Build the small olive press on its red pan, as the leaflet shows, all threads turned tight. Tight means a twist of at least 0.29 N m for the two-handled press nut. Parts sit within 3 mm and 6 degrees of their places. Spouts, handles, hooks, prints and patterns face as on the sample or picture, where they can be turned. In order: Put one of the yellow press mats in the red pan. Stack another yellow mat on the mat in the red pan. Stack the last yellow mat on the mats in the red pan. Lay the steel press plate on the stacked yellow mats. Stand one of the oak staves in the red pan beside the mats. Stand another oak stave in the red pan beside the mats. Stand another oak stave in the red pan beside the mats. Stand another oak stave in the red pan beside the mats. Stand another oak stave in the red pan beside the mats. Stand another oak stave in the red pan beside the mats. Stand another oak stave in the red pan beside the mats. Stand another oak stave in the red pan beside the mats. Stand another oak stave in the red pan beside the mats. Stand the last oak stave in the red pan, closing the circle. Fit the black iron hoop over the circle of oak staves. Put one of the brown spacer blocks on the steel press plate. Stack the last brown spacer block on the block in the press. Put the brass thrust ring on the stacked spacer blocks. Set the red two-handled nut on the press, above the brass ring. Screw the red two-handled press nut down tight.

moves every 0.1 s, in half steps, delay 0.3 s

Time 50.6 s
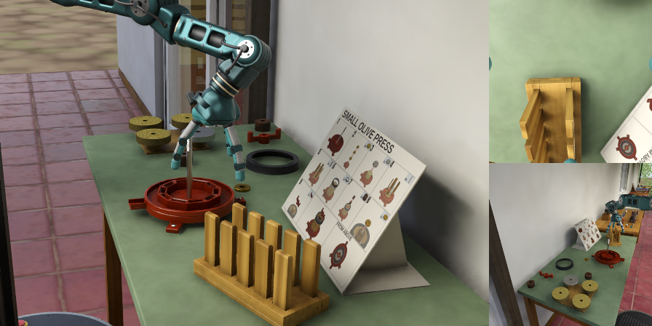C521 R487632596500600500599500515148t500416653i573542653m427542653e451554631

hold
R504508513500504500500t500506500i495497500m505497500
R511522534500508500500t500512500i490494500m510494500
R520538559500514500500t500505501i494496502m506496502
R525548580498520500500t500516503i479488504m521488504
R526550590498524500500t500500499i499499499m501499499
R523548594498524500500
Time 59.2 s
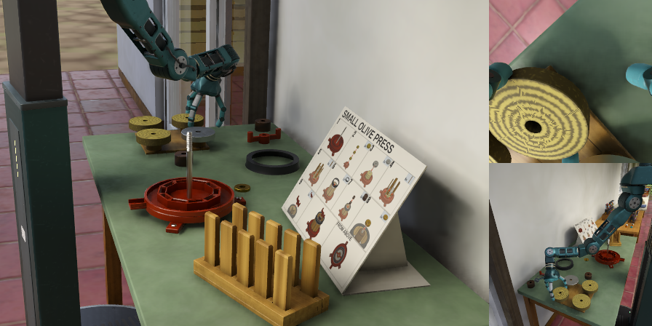C521 R465671802481598497562510422114t500434653i555532653m443533653e447610738

R500476500
R500472500
R500476500
R500486500
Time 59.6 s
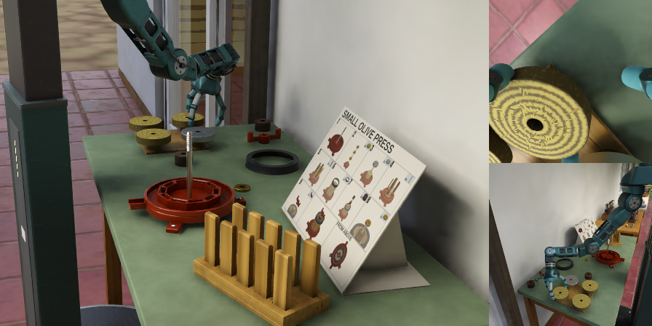C521 R465670803481598497562510422110t500436653i552530653m443533653e447610738

hold
hold
hold
R500492500e500492500
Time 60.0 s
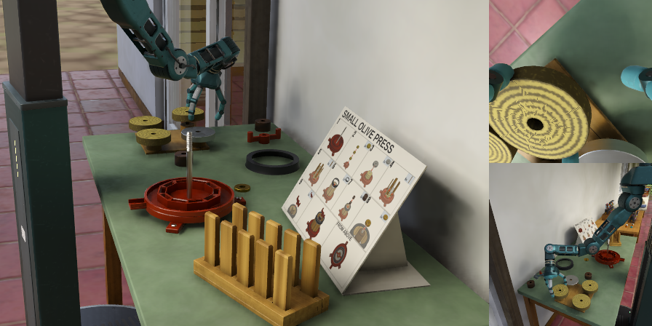C521 R465665803481598497562510422110t500436653i552530653m443533652e447611738

R500478500e500480500
R500466500e500466500
R501456498e500460500
R501448498e500458500
R500452500e500458500
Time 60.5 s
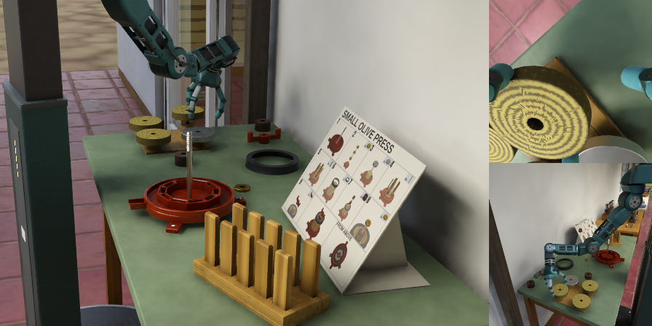C521 R465664803481598497562510422110t500436653i552530653m443533652e447609738

R500456500e500458500
R500458500e500460500
R500462500m505496501e500460500
R500462500m505496501e500460500
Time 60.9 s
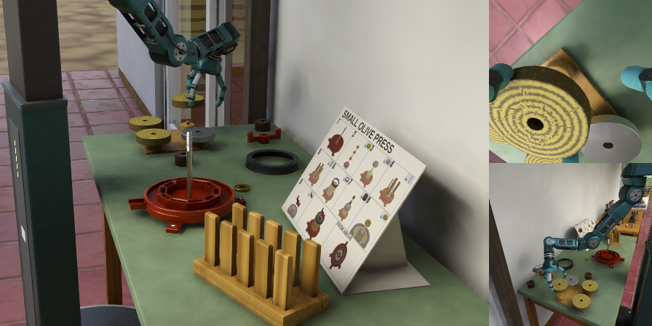C521 R465653803481598497562510422110t500436653i552530653m443533652e447600738

R498462499m505496501e500460500
R498458499m505495501e500460500
R500460500m505495501e500460500
R500462500m505495500e500460500
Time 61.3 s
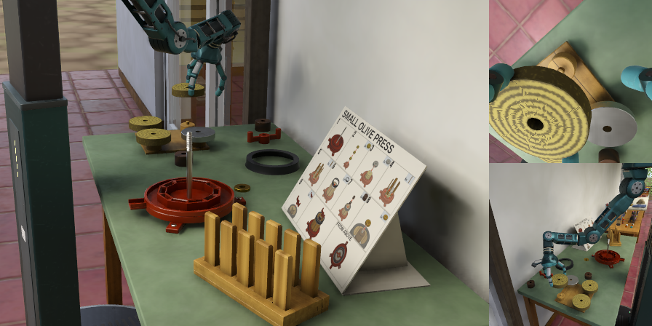C521 R465644803481598497562510422110t500436653i552530653m443533653e447591738

R500468500m505495500e500460500
R500478500m505495500e500466500
Rm504495501
Rm504495501
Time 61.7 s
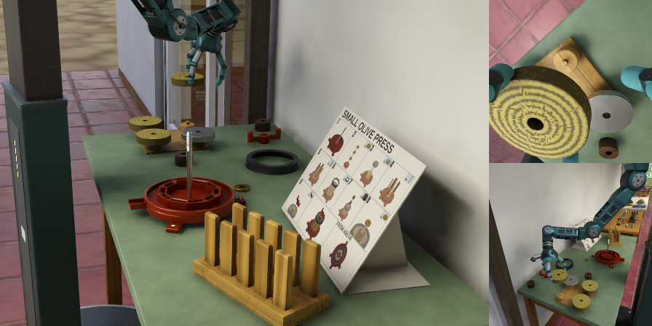C521 R465635803481598497562510422110t500436653i552530653m443533653e447582738

Rm504495501
Rm505495501
Rm505495501
R500498496500502500500m505495500
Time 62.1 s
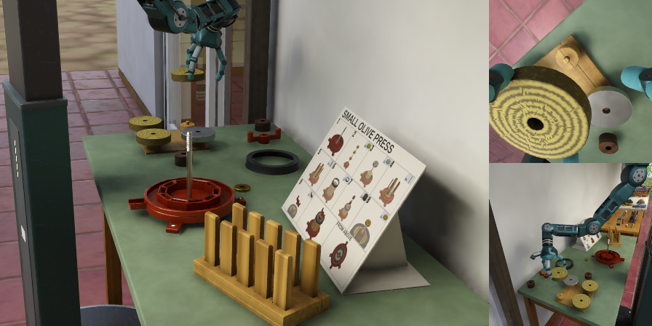C521 R465632802481598497562510422110t500436653i552530653m443533653e447577738

R502498479499506497500m505495500
R506498458498514495500m504495500
R508496434497524492500m504495501
R510494413498530490500m504495501
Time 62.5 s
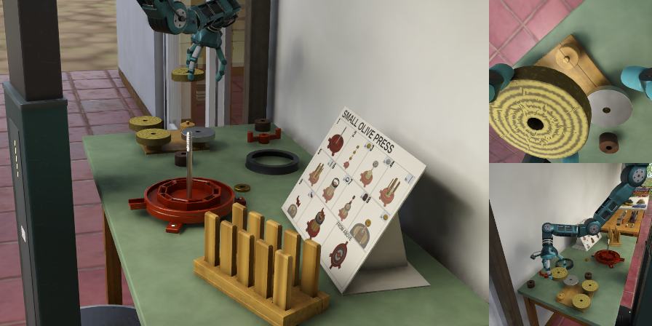C521 R465632802482598497561509421110t500436653i552530653m443533653e447578737

R509492401499534488500m504495501
R509492396498536490500m505495501
R508492398499536493500m505494501
R510492399499536493500m505494500
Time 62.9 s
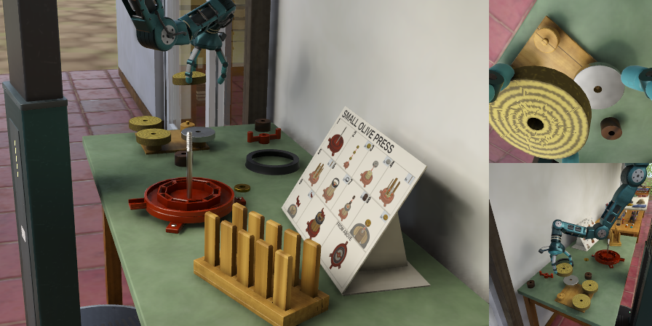C521 R468631786488599499546505411110t500436653i552530653m443533653e441587725

R511492397498538495500m504495500
R509492396497538496500m504495500
R507492397497538496500m504495501
R507490397497538496500m504494501
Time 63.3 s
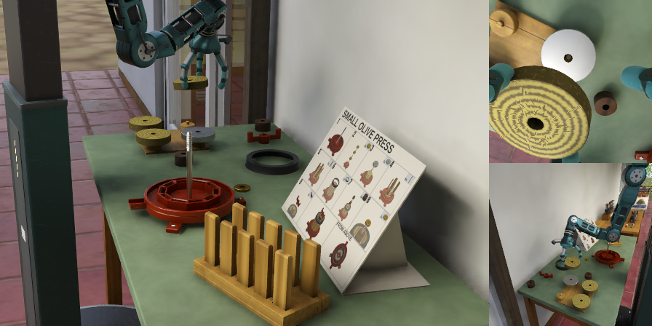C521 R470630763494600502519503402109t500436653i552530653m443533653e430595707

R506490399496538498500m504494501
R505490401497538501500m504494501
R504490403497538501500m504494500
R504490403498536499500m504494500
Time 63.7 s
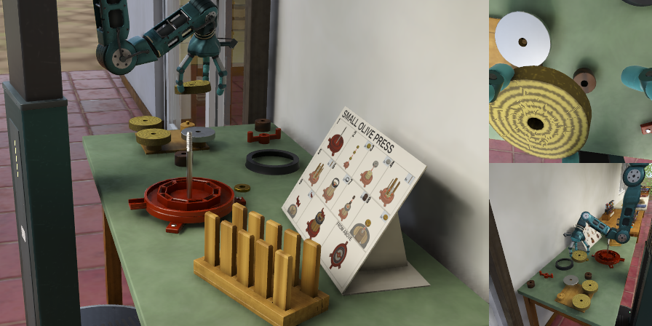C521 R471627741497600503490503401110t500436653i552530653m443533653e418597696

R503488404498536499500m504494500
R503488404497538501500m504494501
R502490406497538501500m504494501
R504492407500538500500m504494501
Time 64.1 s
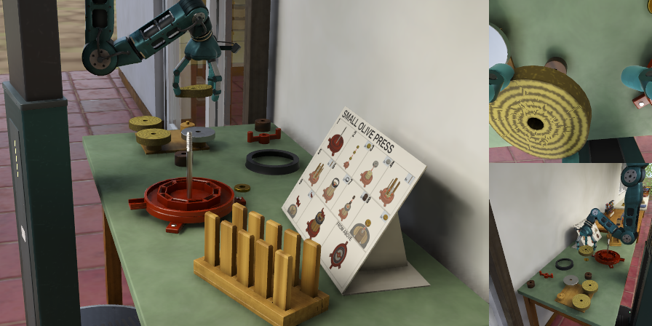C521 R472625719497600504462502408110t500436653i552530653m443533652e409597693

R501494408500538500500m504494501
R499496407500538500500m504494501
R497496408500536500500m504494500
R497496408500536500500m504494500
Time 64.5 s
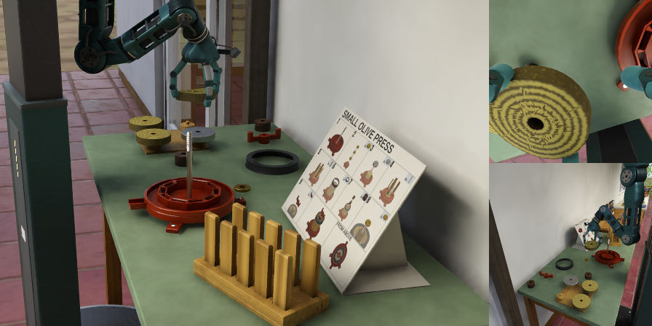C521 R472623701498600505439503420110t500436653i552530653m443533653e405597696

R496498410502538501500m504494500
R496500410504538500500m503494501
R496502410507536499500m503494501
R493504410507536499500m504494501
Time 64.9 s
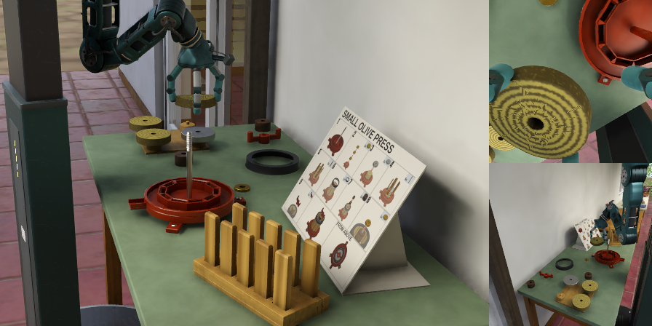C521 R471622679500600507417504444109t500436653i552530653m443533652e408597698

R491506414509534500500m504494501
R492506426510530498500m504494500
R492506446508524497500m504494500
R494504468505514498500m504494500
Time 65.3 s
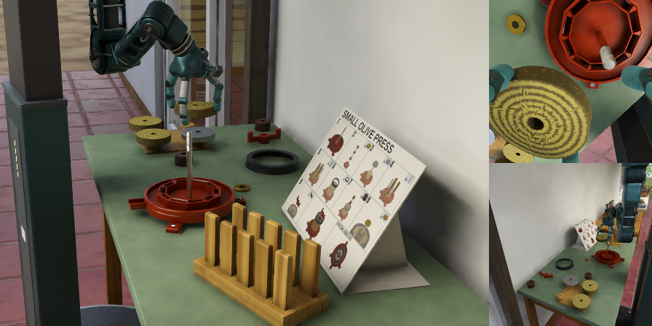C521 R469622660503599513405507470110t500436653i552530653m443533653e414597694

R499500486500506500500m504494501
Rm504494501
Rm504494501
Rm504494501
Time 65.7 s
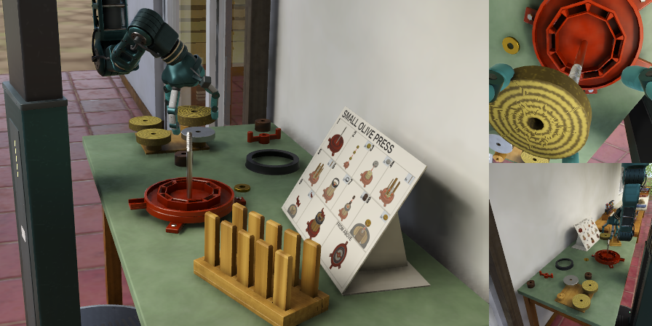C521 R468623649507598518402510485109t500436653i552530653m443533652e418597689

R498502495m504494501
R492502476m504494501
R487504459m504494500
R489510460m504494500
